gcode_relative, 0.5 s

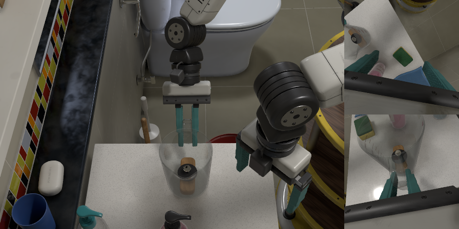R 565 -307 946, 45 45 -77, 71 -70 0, 22. L 600 -51 1111, 0 0 -100, 0 100 0, 110. Camera 976 162 1892, -37 -47 -80, -73 68 -6

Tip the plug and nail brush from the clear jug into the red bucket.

T1 G91 G1 X-8.6 Y7.8 Z44.1 A0.0 B0.0 C0.0 S0.0
T2 G91 G1 X-0.4 Y0.2 Z0.2
